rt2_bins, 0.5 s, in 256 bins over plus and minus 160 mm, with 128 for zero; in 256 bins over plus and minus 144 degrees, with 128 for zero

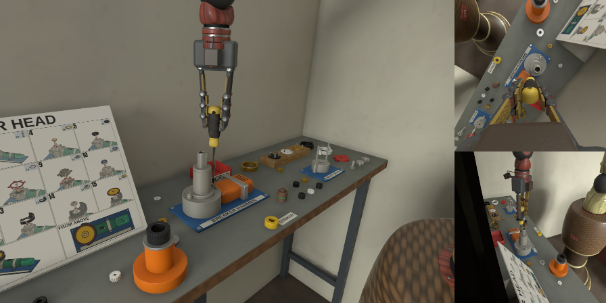R 586 -148 237, 0 0 -100, 93 37 0, 31. Camera 212 401 411, 49 -80 -36, -85 -53 3

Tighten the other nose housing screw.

0 127 129 120 128 128 98 213
